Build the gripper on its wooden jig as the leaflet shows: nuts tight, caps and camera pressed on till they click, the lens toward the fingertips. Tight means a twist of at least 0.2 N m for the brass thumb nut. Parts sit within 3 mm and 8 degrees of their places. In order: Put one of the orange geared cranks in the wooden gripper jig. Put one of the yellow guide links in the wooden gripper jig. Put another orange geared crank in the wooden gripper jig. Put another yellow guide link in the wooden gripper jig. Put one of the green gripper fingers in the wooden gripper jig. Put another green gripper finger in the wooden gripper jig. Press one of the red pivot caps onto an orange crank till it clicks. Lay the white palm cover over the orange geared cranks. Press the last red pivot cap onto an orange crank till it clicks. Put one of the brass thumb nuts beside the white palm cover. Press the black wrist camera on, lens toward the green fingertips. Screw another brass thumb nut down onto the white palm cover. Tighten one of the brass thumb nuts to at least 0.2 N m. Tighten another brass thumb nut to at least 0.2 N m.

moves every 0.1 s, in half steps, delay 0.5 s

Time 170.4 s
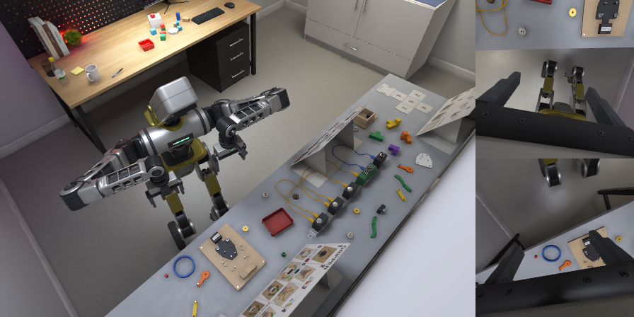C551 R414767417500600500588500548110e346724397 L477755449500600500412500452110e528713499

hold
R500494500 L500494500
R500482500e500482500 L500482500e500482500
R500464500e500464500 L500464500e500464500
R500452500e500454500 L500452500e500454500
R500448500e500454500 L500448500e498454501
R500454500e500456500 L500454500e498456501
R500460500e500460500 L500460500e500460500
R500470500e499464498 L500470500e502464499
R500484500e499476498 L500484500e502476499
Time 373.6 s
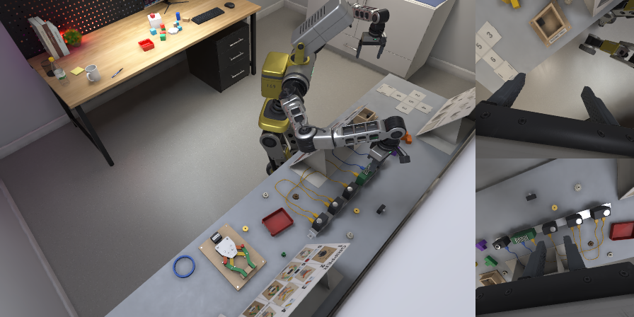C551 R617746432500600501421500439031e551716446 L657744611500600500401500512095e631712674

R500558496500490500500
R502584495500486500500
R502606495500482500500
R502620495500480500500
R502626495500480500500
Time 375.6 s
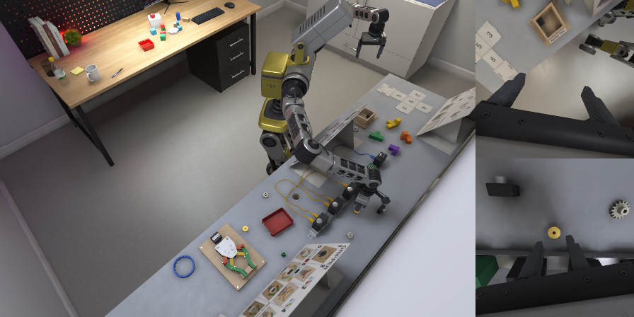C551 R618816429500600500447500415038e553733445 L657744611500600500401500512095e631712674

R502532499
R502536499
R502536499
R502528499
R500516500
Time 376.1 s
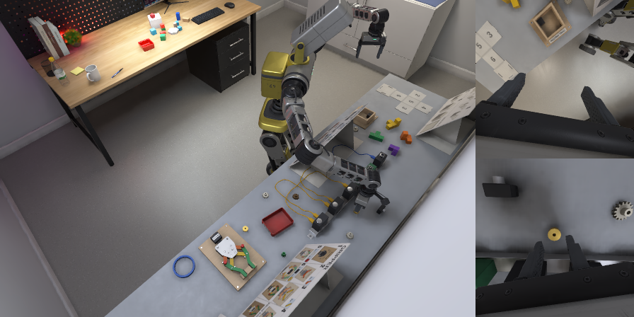C551 R618818429500600500447500415038e554734445 L657744611500600500401500512095e631712674

R500508500
hold
hold
R500498500500500500462
hold
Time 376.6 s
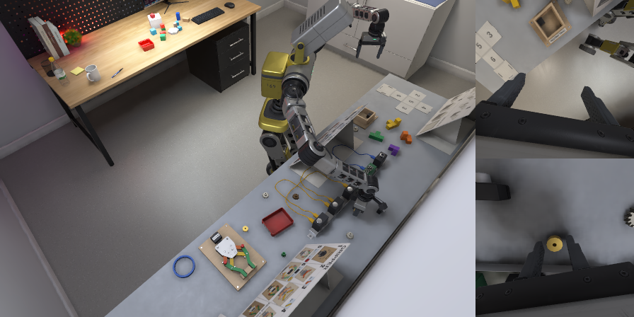C551 R619826429500600500447500415038e557737446 L657744611500600500401500512095e631712674

hold
hold
hold
hold
R500488500
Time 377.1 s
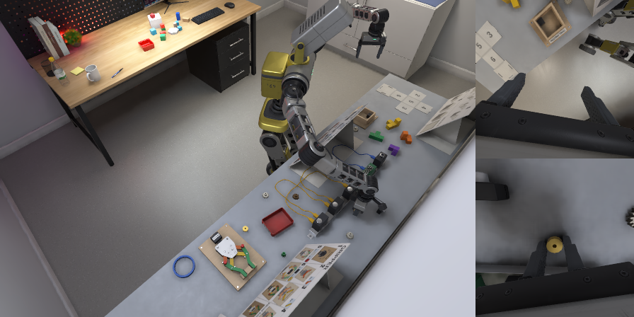C551 R619827429500600500447500415025e558737446 L657744611500600500401500512095e631712674

R500474500
R500450500
R501428502
R500414513
R500410523
R500412545e474472499 Le500502500
R501412564
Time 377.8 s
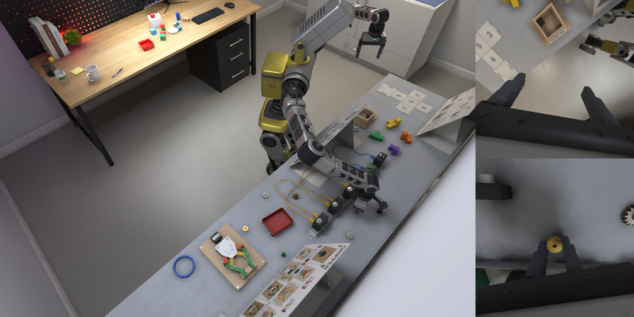C551 R619821429500600500447500415025e555735445 L657744611500600500401500512095e631712674

R501410577
R501408583
R501406587
R502406589
R502406589
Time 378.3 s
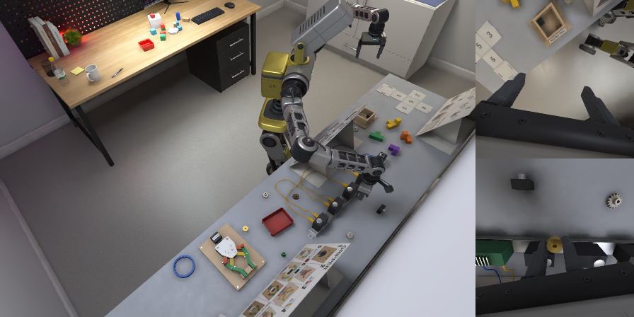C551 R619797438500600500447500415025e548728445 L657744611500600500401500512095e631712674

R502406589
R502406591e535458508
R502408589e538452511
R501416581e540454515
R500428568
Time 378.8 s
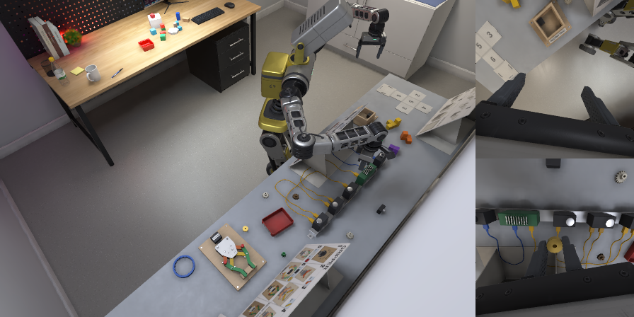C551 R619772461500600499447500415025e549723445 L657744611500600500401500512095e631712674

R501448549
R501470530
R501486515
hold
hold
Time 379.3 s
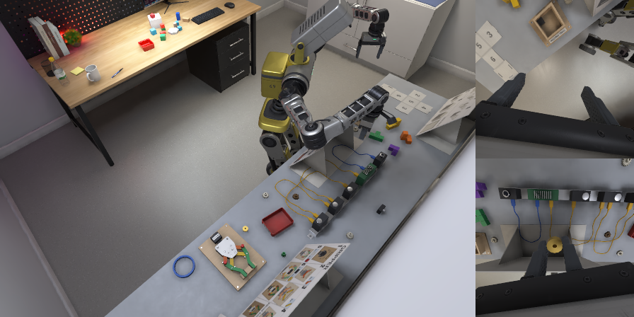C551 R619748483500600499447499415025e558712448 L657744611500600500401500512095e631712674

hold
B500500495
B500500481
R499500498 B500500465
B500500458
L499500498 B500500464
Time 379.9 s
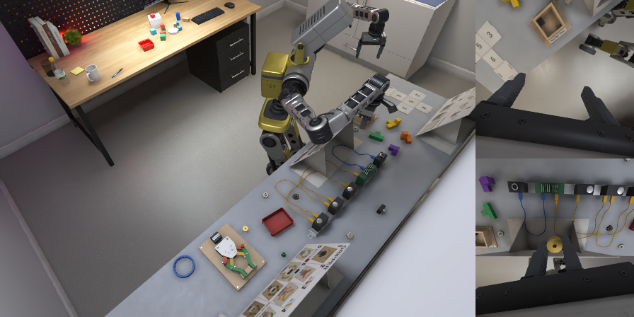C551 R619744487500600500447500415025e561709450 L657744611500600500401500512095e631712674

B499500481
B493500495
B482500501
B475500501
R494498502 B479500501
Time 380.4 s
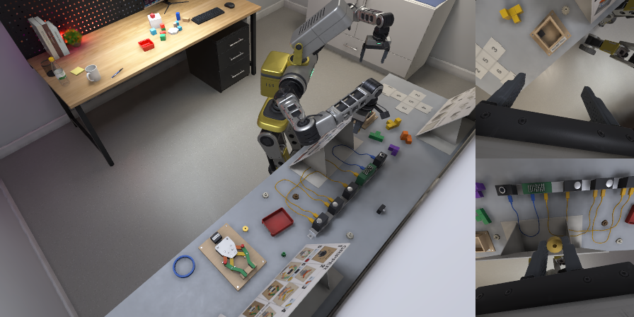C551 R609744479500600500438500422025e547709449 L660744598500600500403500523095e641712665

B491500499
B499500495
L506502498 B502500488
B501500480
B500500472
